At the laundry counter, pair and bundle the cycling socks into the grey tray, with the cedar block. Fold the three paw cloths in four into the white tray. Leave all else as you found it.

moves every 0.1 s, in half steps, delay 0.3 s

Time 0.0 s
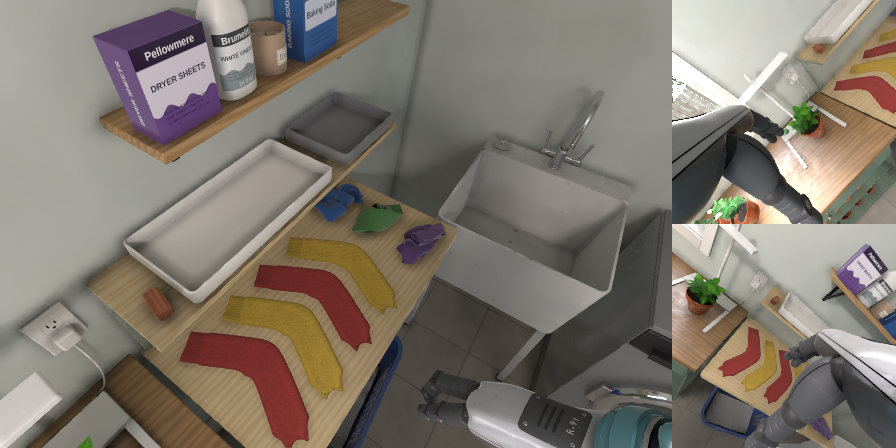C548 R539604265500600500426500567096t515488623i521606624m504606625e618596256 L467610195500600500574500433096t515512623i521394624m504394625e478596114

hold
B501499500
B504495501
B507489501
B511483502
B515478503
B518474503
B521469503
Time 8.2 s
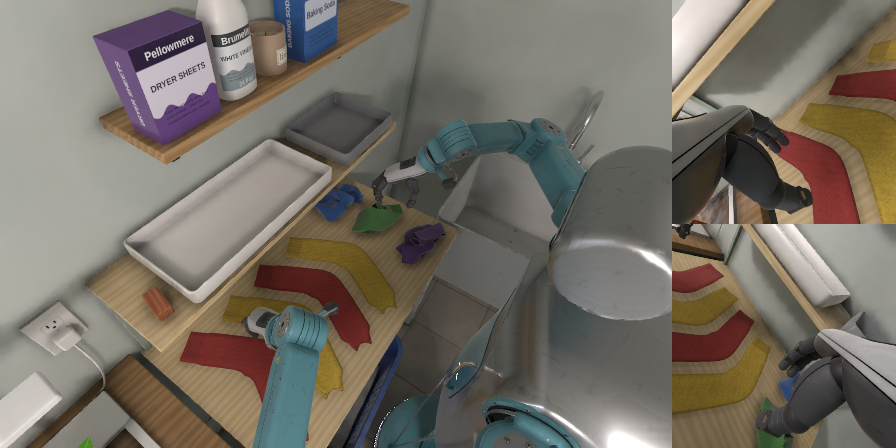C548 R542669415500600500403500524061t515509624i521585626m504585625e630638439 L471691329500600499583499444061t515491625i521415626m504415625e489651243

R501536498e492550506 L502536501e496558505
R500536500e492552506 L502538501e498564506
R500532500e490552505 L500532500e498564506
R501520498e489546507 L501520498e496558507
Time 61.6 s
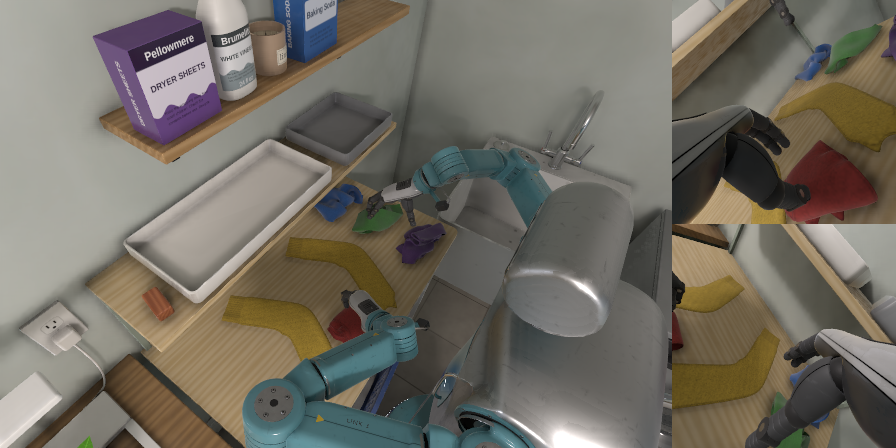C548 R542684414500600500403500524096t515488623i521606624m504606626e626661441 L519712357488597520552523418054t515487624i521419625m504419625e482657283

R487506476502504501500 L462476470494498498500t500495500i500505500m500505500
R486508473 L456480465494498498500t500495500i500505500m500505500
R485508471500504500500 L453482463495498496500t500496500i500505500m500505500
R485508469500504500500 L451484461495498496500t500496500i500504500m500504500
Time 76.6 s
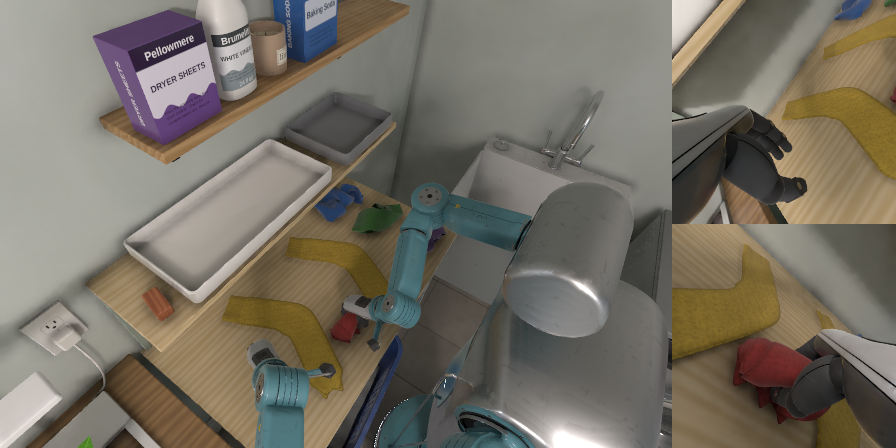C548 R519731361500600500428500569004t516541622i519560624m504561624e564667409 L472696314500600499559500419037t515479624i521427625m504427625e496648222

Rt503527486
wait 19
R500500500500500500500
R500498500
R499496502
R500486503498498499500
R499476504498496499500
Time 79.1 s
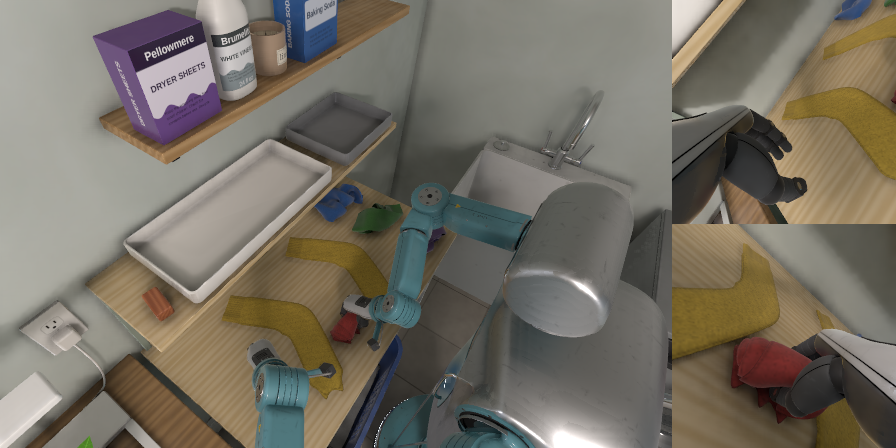C548 R519731361500600500428499569004t517541622i524559624m504561624e564666409 L472696314500600499559500419037t515479624i521427625m504427625e496648222

R499468507500496500500
R498462509500496500500
R498454509500494500500
R499450510
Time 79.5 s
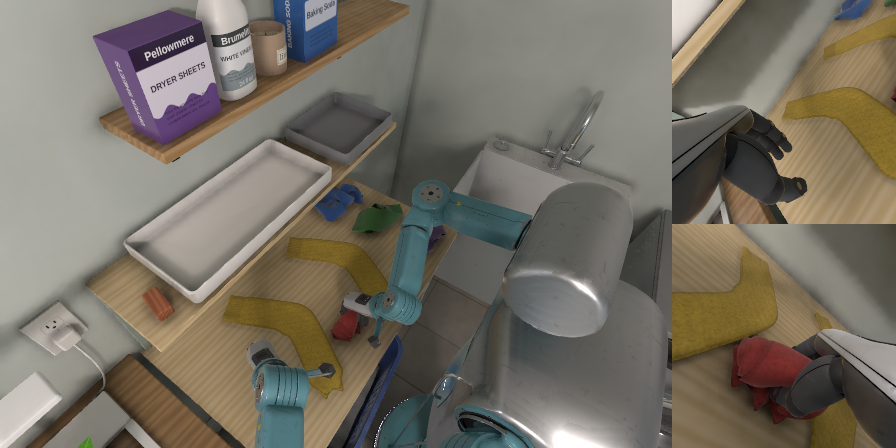C548 R519728361500600500427500568004t517541622i524559624m504560624e565665410 L472696314500600499559500419037t515479624i521427625m504427625e496648222

R500448513500496500500
R500448513500494500500
R500446516500494500500
R503444521502496501500
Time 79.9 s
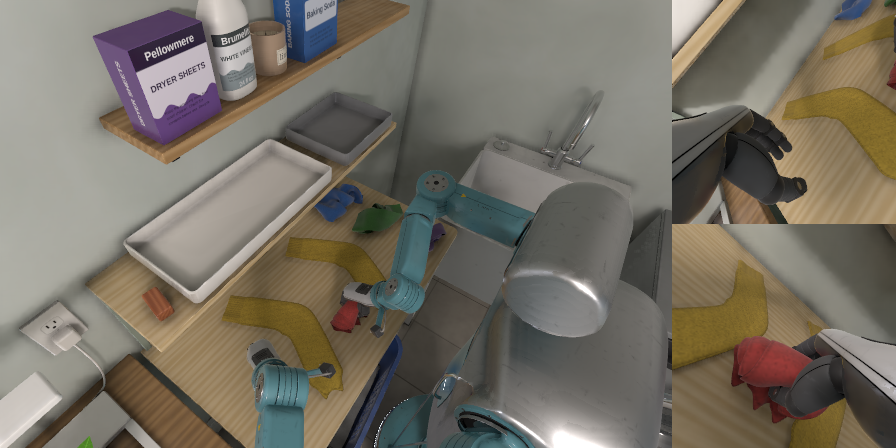C548 R519719364500600500425500566004t517541622i524559624m504560624e566658413 L472696314500600499559500419037t515479624i521427625m504427625e496648222

R505444525503496503500m500490496
R507442529503496503500
R510440535505496504500t502528486
R512440539505496507500
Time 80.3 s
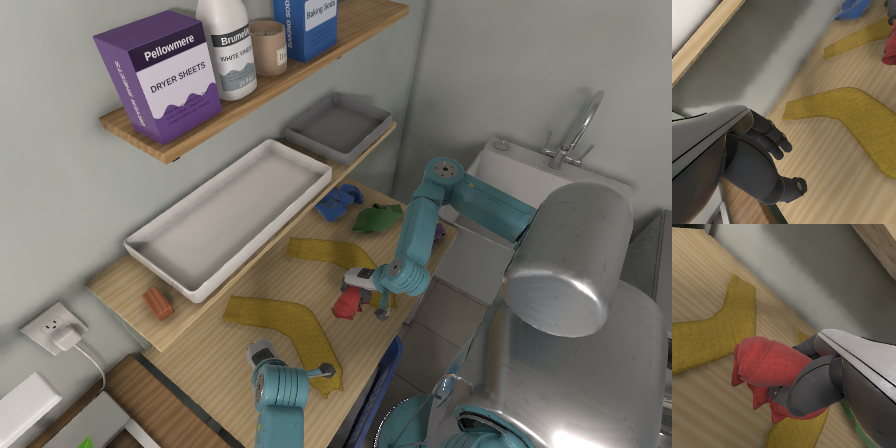C548 R519707367499600500423499563004t517541622i524559624m504560624e569651417 L472696314500600499559500419037t515479624i521427625m504427625e496648222

R510440540505498507500
R510440540505498507500i496480492
R510438540505496507500i496479491
R512438542505496507500
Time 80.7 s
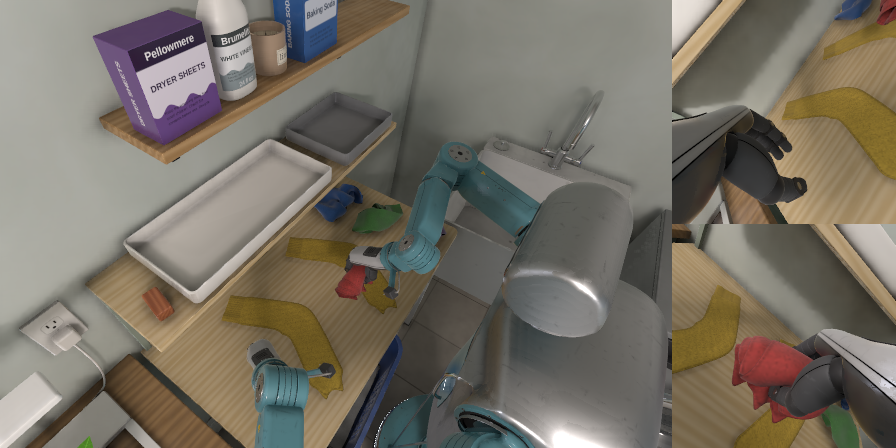C548 R521694374495600503421494561004t518541622i524560624m504560624e576643423 L472696314500600499559500419037t515479624i521427625m504427625e496648222

R513440540505498507500m500489495
R513440540506498505500i492482492
R512440542506496505500
R509438542505496507500i493481492
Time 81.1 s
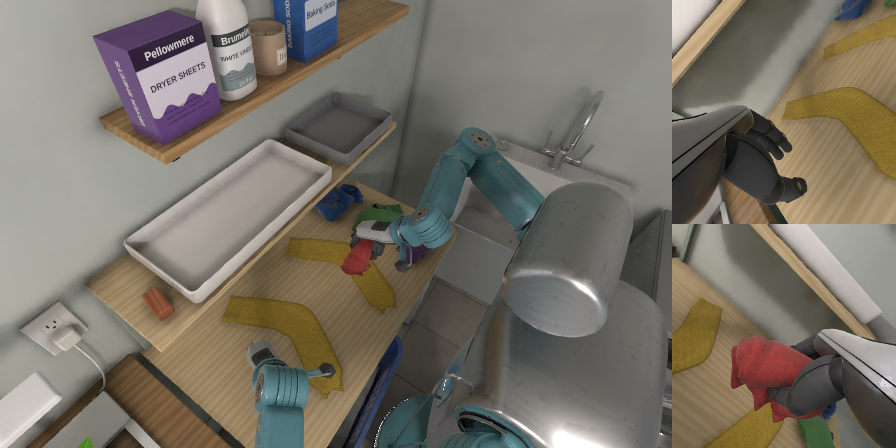C548 R523681384490599507420488559003t518541622i528558624m504560625e586637428 L472696314500600499559500419037t515479624i521427625m504427625e496648222

R512440542505498507500i497479491
R512440542505498507500
R511440543505498507500
R511444546505498507500
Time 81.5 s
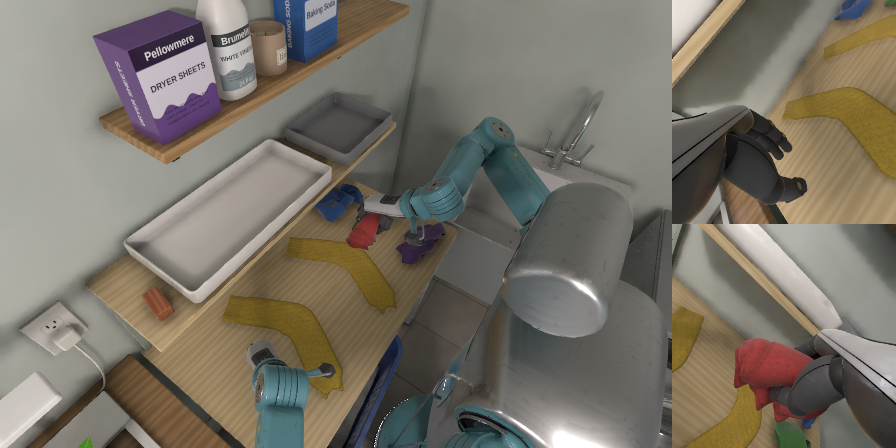C548 R525668392485598510419482556002t515542622i522560625m503560624e596632432 L472696314500600499559500419037t515479624i521427625m504427625e496648222

R512446547506498508500
R511448549508500509500
R511448552507500511500
R510450553507500511500
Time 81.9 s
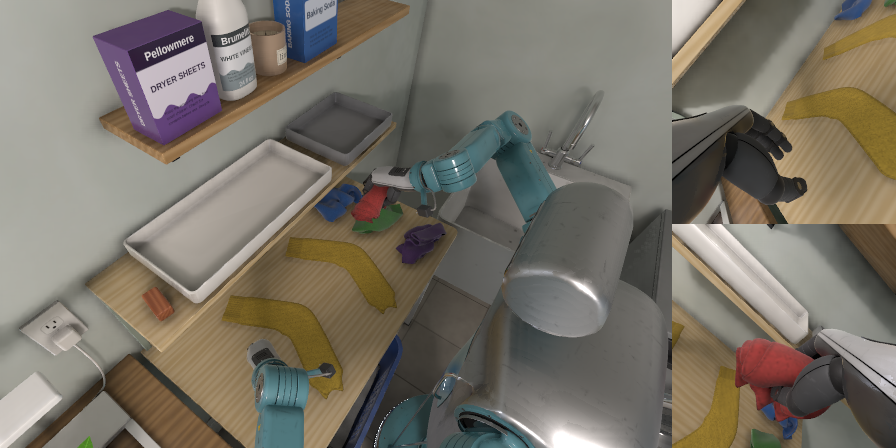C548 R528655402480597514420476554002t515542622i521560625m503560624e606630435 L472696314500600499559500419037t515479624i521427625m504427625e496648222

R510452556507500511500
R510454556507500511500
R509456555508500509500
R506456555508500509500
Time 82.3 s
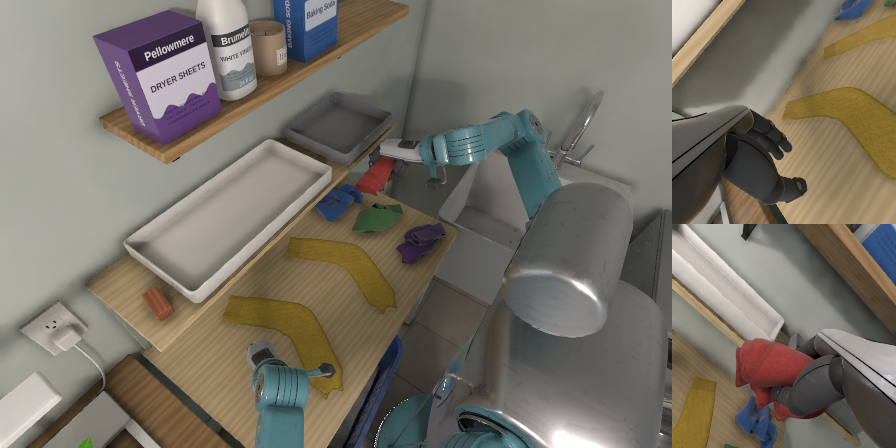C548 R530644413472594518422467553002t515543622i521560625m503560624e615630437 L472696314500600499559500419037t515479624i521427625m504427625e496648222

R499462557507500511500
R492468556505500510500
R482474555505500507500
R472480555505500507500
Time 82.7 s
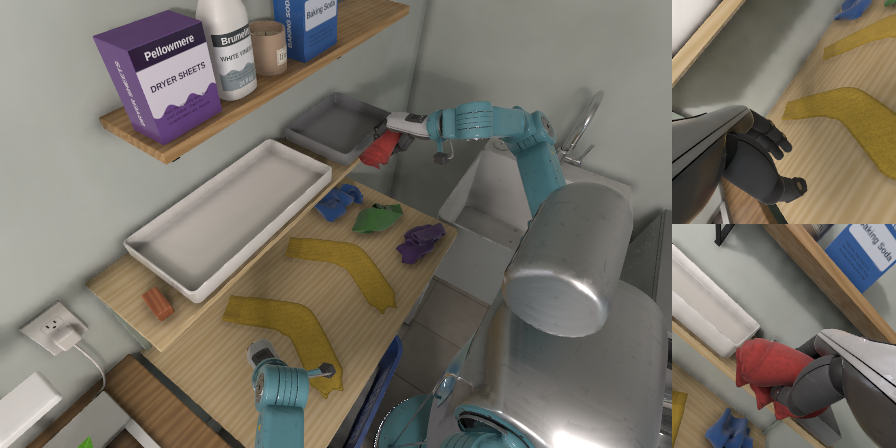C548 R531634426466591523424459551002t515543622i521560625m503560624e622631438 L472696314500600499559500419037t515479624i521427625m504427625e496648222

R466488550503500505500
R465494544503502505500
R469496537
R474498530
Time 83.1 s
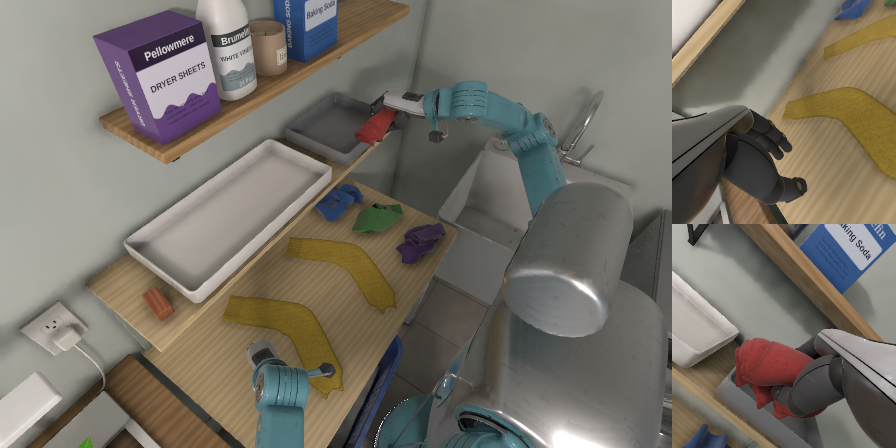C548 R528628438461588526426453549002t515543622i521560625m503560624e623633439 L472696314500600499559500419037t515479624i521427625m504427625e496648222

R482498521502500501500
R488500514
hold
R497500500502500501500
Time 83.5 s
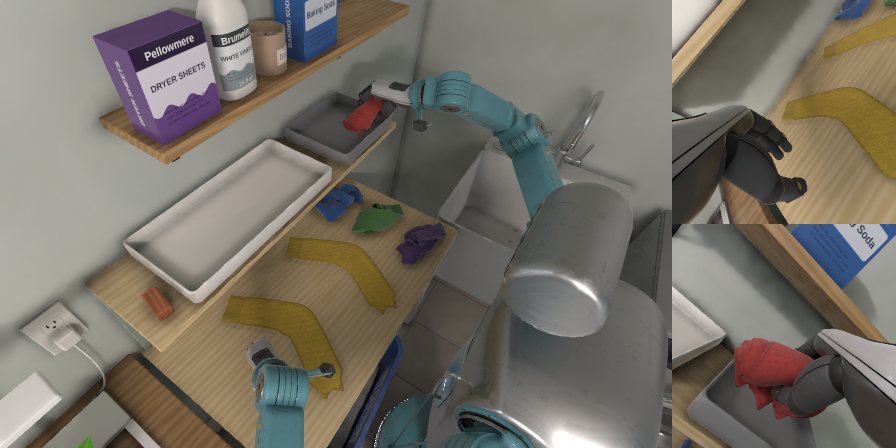C548 R521626446459587527428451549002t515543622i520560625m503560625e619633439 L472696314500600499559500419037t515479624i521427625m504427625e496648222

hold
hold
R500502506
R498502514
